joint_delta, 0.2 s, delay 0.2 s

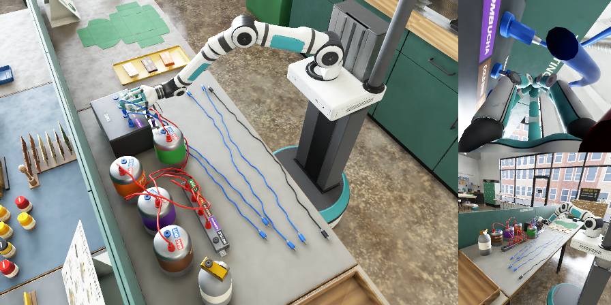R joints 28 70 69 -35 -55 50, 876 -306 221, 100 -1 0, -1 -47 88, 9, tips 0 -11 146, 4 -1 142, 10 9 147, -9 10 148, -13 -2 145. Torso joints 748. Base. Camera 1008 910 1285, -30 -56 -78, -88 47 0

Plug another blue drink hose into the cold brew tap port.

R501502507501497496491t500510494i494502496m488489491r511487490l513501493
